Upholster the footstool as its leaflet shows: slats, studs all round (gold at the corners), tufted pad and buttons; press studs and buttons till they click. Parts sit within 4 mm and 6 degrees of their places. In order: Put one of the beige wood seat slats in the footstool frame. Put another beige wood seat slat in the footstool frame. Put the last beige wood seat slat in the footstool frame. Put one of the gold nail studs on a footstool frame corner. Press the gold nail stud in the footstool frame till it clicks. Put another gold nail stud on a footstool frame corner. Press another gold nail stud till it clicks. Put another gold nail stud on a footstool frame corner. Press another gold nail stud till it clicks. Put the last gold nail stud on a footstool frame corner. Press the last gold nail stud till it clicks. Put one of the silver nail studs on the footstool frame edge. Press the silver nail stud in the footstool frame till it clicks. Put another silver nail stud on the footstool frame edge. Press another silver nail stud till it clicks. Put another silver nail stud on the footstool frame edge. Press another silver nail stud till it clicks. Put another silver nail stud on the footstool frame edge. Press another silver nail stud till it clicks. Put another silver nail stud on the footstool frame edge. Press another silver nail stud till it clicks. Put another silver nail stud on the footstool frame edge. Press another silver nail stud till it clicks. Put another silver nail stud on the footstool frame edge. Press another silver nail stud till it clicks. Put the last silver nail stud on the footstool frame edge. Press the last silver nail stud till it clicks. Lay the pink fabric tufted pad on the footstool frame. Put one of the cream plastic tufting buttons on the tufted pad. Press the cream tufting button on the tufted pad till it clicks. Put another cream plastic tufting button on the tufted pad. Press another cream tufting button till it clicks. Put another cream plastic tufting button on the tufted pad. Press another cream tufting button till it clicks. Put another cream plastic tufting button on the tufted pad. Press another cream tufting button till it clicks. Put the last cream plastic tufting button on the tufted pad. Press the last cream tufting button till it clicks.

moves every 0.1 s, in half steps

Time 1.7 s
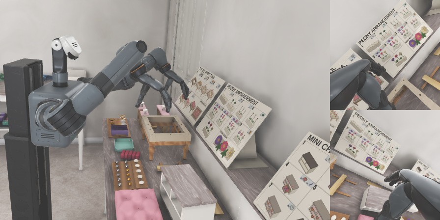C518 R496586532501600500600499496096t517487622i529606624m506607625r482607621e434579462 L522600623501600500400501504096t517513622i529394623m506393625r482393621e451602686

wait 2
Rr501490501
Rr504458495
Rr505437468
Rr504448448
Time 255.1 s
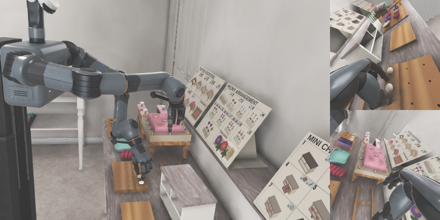C518 R520616563500600500531500595076t517501624i528593625m506593625r487540566e443559489 L489676551508599507433500574017t517477624i526430625m506456574r487460566e446591645

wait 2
L500500500
hold
Lt500498500i500504500
Lt500496500i499506500
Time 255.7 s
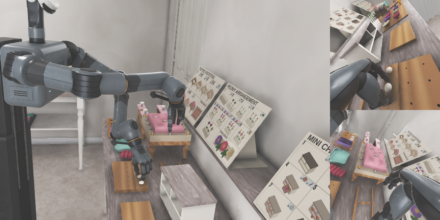C518 R520616563500600500531500595076t517501624i528593625m506593625r487540566e443559489 L489677551508599507433500574016t517476624i525432625m506456574r487460566e445592645

Lt500496500i499507500
Lt500496500i499507500
Lt500496500i499507499
Lt500496500i500502499
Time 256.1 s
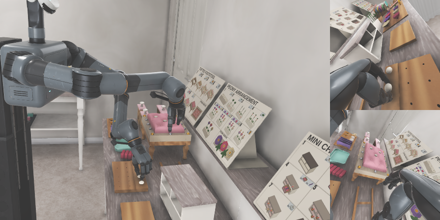C518 R520616563500600500531500595076t517501624i528593625m506593625r487540566e442559489 L489676551508599507433500574009t517473624i525438626m506456574r487460566e445591645

Lt501497499i500505498
Lt501493498i499509497m500500498r500500498
L500496500t501490497i499512496m500500497r500500497
L500482500
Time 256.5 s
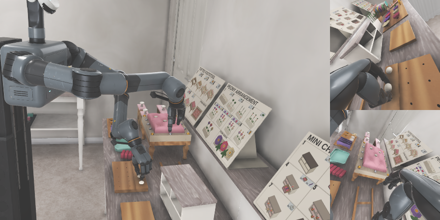C518 R520616563500600500531500595076t517501624i528593625m506593625r487540566e442559489 L489676551508599507433500574007t516471623i525439625m506456572r487460564e445591645

L502464504m500500497r500500497
L507448517t503491498m500500497r500500497e512460523
L515440533500498500500m500500497e512450535
L527438556500496500500m500500497r500500497e505446547
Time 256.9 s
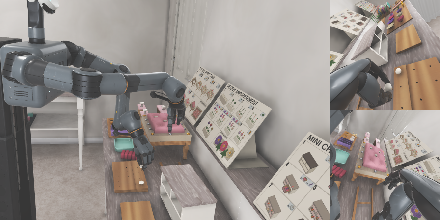C518 R520616563500600500531500595076t517501624i528593625m506593625r487540566e442559489 L491665556508599507432501574008t516472623i525439625m506456569r487460561e447584650

L536442572501494502500e496444556
L540444580501494502500t502490498m500500497r500499497e491440557
L539446581500496500500e486442555
L540444580500496500500m500500497r500499498e482440552
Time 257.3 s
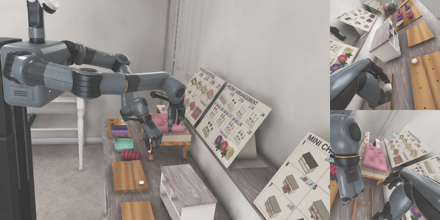C518 R520616563500600500531500595076t517501624i528593625m506593625r487540566e443559489 L500652574508599507430501571008t516472623i525439625m506456566r487459558e445572662

L540444580501494502500e481438546
L540444580501494502500e480440540
L540444580500494500500m500499499r500499499e477442537
L541442582500494500500
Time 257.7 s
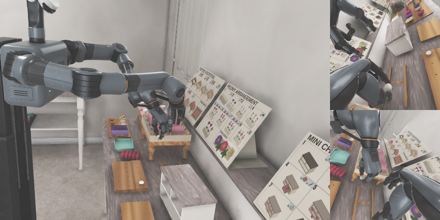C518 R521616563500600500531500595076t517501624i528593625m506593625r487540566e443559489 L508640591507599507427501568008t516472623i525439625m506455564r487458556e440559672

L540446580500494500500
L542454584500494500500
L544460588
L546472591501494502500
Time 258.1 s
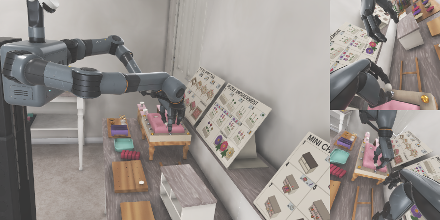C518 R520616563500600500531500595076t517501624i528593625m506593625r487540566e443558489 L517631610507600507424501565008t516472623i525439625m506455563r486457556e435549677

L546482591
L545490589502494499500
L540498580502494499500t504490497
L528510558
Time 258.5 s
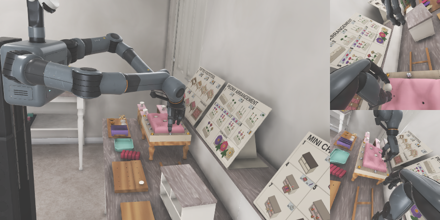C518 R520616563500600500531500595076t517501624i528593625m506593625r487540566e443558489 L525629626506600508422500562008t516471623i525439625m506455563r486457556e433547679

L516516530
L506512511
hold
hold
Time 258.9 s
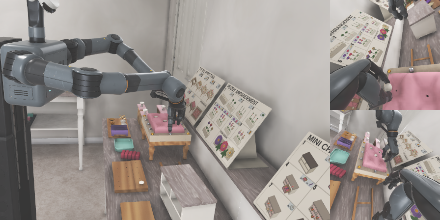C518 R521616563500600500531500595076t517501624i528593625m506593625r487540566e443558489 L528631630506600508422500562008t517472623i525439625m506455563r486457556e433548679

hold
L502508499505498497500e503498496
L503516496511498494500e509498491
L499520494509500495500e504504495
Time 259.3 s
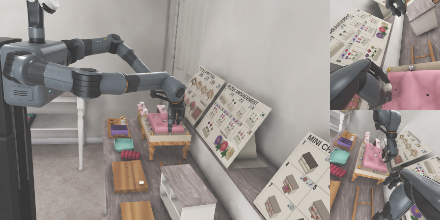C518 R520616563500600500531500595076t517501624i528593625m506593625r487540566e443559489 L528634630509599513421499561008t517472623i525439625m506455563r486457556e434548678

L498516496
L497516499
L500514500
L500512500
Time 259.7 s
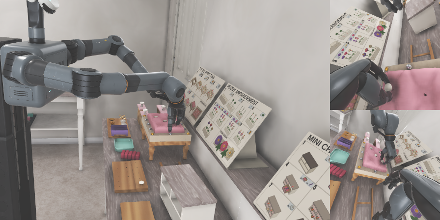C518 R520616563500600500531500595076t517501624i528593625m506593625r487540566e443559489 L528637630509599513421499561008t517472623i525439625m506455563r486457556e435549678

L500508500
L500504500
hold
hold
L500502500t501495499i500505499
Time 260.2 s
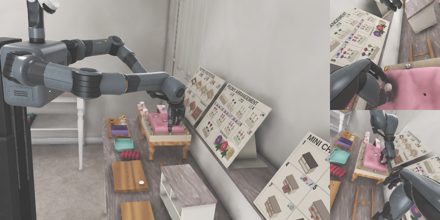C518 R520616563500600500531500595076t517501624i528593625m506593625r487540566e442559489 L528638630509599513421499561008t517472623i525439625m506455563r486457556e435550677

L500504500t500501500i500501500
Li500499500
Lt500502500i500498500
L500502500t500502500i500497500
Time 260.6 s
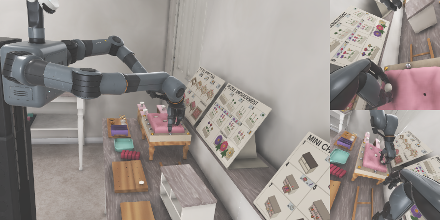C518 R520616563500600500531500595076t517501624i528593625m506593625r487540566e443559489 L528638630509599513421499561010t517473623i525438625m506455563r486457556e435550677

L500498500t500503500i500496500
L500488500t500506500i501491500m500501504r500501504
L498478501t500506500i501490500m500502507r500501505
L489480513506498508500t500502500i500494500m500502507r500500506
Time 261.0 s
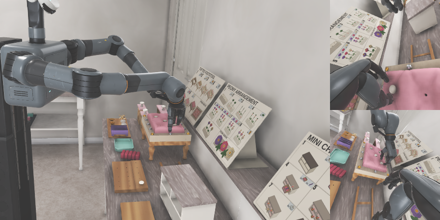C518 R521616563500600500531500595076t517501624i528593625m506593625r487540566e443559489 L528636630509599513421499561018t517478623i526431625m506456567r487458559e434549678

L478492523513498516500t500499500i500499500m500500506r500501506
L481502519513498516500i500502500m500499505r500501505
L489508513510498515500
L496516505506498508500
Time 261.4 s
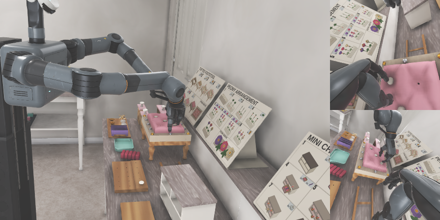C518 R520616563500600500531500595076t517501624i528593625m506593625r487540566e443559489 L524635634499598521421487560018t517478623i526430625m506456573r487459565e435547677

L500520500m500500501r500500501
L500522500
L497526504501500502500
L497524504i500496502
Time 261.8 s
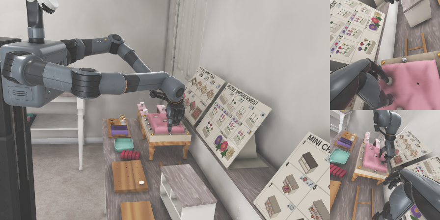C518 R520616563500600500531500595076t517501624i528593625m506593625r487540566e442559489 L524637634498598522421485559016t517477623i525434624m506456575r487459566e436548676

L496524505i500495502
L495524507i501493502
R504502503 Li501491503
L493520508i501490503
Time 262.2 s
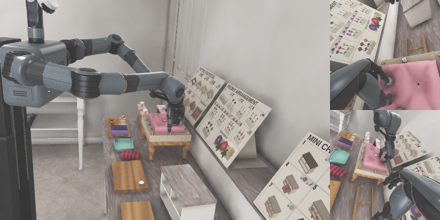C518 R520616563500600501531499595076t517501624i528593625m506593625r487540566e442559489 L524637633499598522421486559015t517477623i525435624m506456575r487459566e436548676

L495504507i501489503
L494488501i501489502
L489478470501502502500e499484498
L481474433497504499500i500496500e503484494
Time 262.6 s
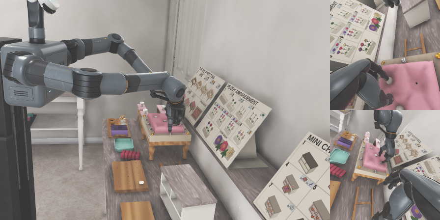C518 R521617563500600500531500595076t517501624i528593625m506593625r487540566e443559489 L523635632497598522421484559020t517477623i526425626m506456575r487459566e435546677

R498498496 L469488408496504497500i500504499e511494487
L462504398496504497500i500506499e517508484
L460518394496506497500e523518479
L464526397495506498500e525522475
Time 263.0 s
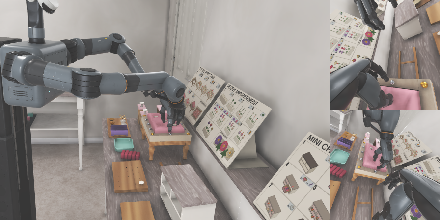C518 R520616563500600500531500595076t517501624i528593625m506593625r487540566e443559489 L516635611500598520423487562018t517477623i526429625m506456575r487459566e438547673

L465534399495506498500e529528469
L465540401495506498500
L464544402494508497500
L465544403494506497500
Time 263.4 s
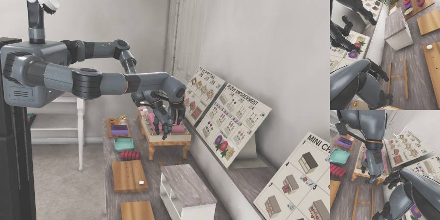C518 R521616563500600500531500595076t517501624i528593625m506593625r487540566e443559489 L508643589502599516426491567018t517477623i526430625m506456575r487459566e445555666

L466546405495506498500
L467548404495506498500
L465548403494506497500e519556447
L465546403494506497500e517554441
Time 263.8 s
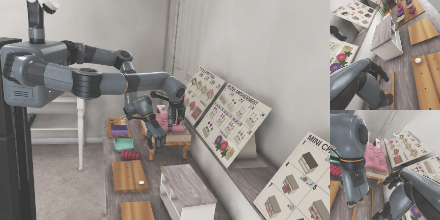C518 R521616563500600500531500595076t517501624i528593625m506593625r487540566e443559489 L501653568504599512429495570018t517477623i526430625m506456575r487459566e450567655

L465546403495506496500e512556437
L466546405495506496500e507558435
L468544410494506497500e502554436
L470542418495506498500
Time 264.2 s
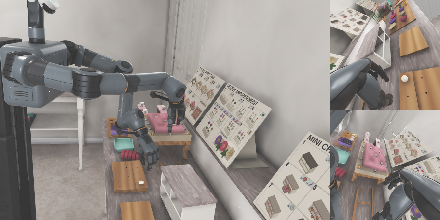C518 R520616563500600500531500595076t517501624i528593625m506593625r487540566e443559489 L494663547507599508432498573018t517477623i526430625m506456575r487459566e452579641

L479540443
L490534472
L495520491
hold
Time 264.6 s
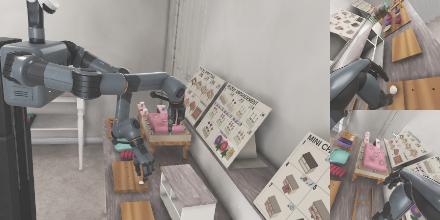C518 R520616563500600500531500595076t517501624i528593625m506593625r487540566e443559489 L491670539507600507433499574018t517477623i526430625m506456575r487459566e451585633

L501500502499500498500
hold
hold
L501508502
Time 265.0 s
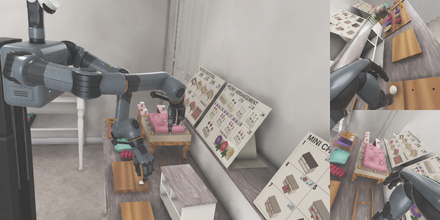C518 R520616563500600500531500595076t517501624i528593625m506593625r487540566e443559489 L491670539508599507433500574018t517477623i526430625m506456575r487459566e451586634

L501518502
L499524503
L498524501
L500518500
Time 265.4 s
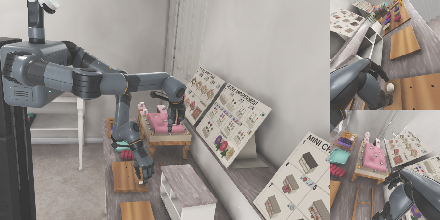C518 R521616563500600500531500595076t517501624i528593625m506593625r487540566e443559489 L492675539507599507433500574018t517477623i526430625m506456575r487459566e449589633

L500512500
hold
hold
hold
Lt500497501i499506500
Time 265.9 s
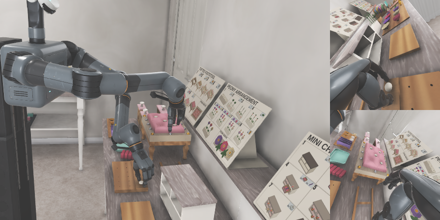C518 R520616563500600500531500595076t517501624i528593625m506593625r487540566e443559489 L492676539508599507433500574018t517477623i526430625m506456575r487459566e449590632

hold
Lt500497500i499507499
Lt500495500i499507500
Lt500495500
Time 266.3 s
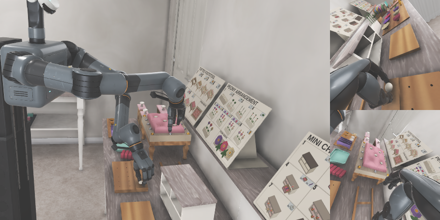C518 R521616563500600500531500595076t517501624i528593625m506593625r487540566e443559489 L492676539508599507433500574011t517474624i525437625m506456575r487459566e449590632

Li500500499
Lt500499499i500505498
Lt500495498i499509497m500500499r500500499
Lt501493498i499511497m500500497r500500497
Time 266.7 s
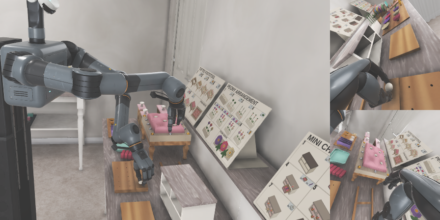C518 R520616563500600500531500595076t517501624i528593625m506593625r487540566e443559489 L492676539508599507433500574008t517472623i525438625m506456575r487459566e449590632

Lt501494499i499509498
L498490501t501493499i499509498m500500497r500500497
L498474501t501495499i499507498m500500497r500500497
L501456511t501496499m500500497
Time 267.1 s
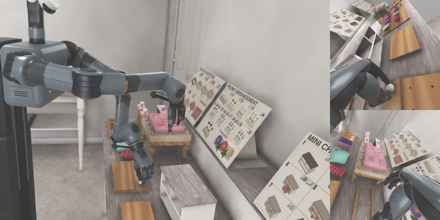C518 R521616563500600500531500595076t517501624i528593625m506593625r487540566e443559489 L492674539508599507433500574002t517468623i524442625m506456571r487459562e449588633

L504446529i500505498m500500497r500500497e514456535
L511440551500498500500t501497499i500504499m500500497e510448553
L514446574500496500500t499502501i500497502m500500506r500500506e501450570
L517450588500494500500t499500501i500499502
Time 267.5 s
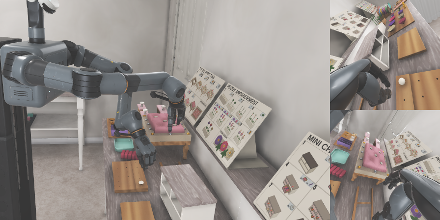C518 R521616563500600501531500595076t517501624i528593625m506593625r487540566e443559489 L494662549508599507432501573000t517466622i524447623m506456569r487460561e451579644

L517450593501494502500t499499502i500500502
L519448592501494502500t500497501i500504501r500500502
L518452585t500495500i499505500
L511472551501496502500t500494500
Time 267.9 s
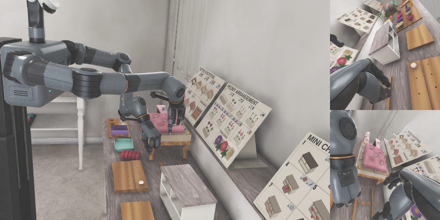C518 R520616563500600500531500595076t517501624i528593625m506593625r487540566e443559489 L497651569508599507429501570000t517464624i524447626m506456575r487460567e447569661

L504492516t500494500
L500500500500500500500t500496500e504492495
Lt501497499i500502499r500500499e504492495
Lt501498499i500501500m500500499
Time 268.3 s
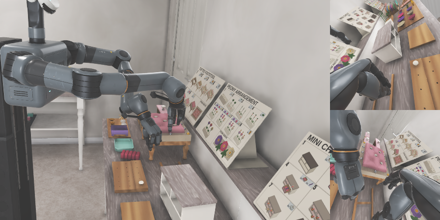C518 R521616563500600500531500595076t517501624i528593625m506593625r487540566e443559489 L498650571508599507428501570000t516461624i524450625m506456575r487460567e446567662

hold
Lt501497499i500501500
Lt501496499i500502499r500500499
Lm500500499
